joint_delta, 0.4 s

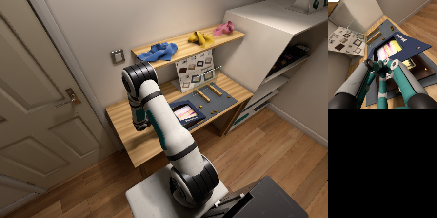R joints -2 54 116 -88 69 -9, 491 -218 130, 6 -93 -36, 0 36 -93, 4, tips 0 -7 146, 8 -1 146, 5 11 146, -6 11 145, -7 -1 148. Torso joints 769. Base. Head -32 50. Camera 8 146 911, 54 -34 -77, -53 -85 0

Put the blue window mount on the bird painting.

R504527485502416506514t500522484i470509474m484474476r516475477l534509471 B500500500 E501500
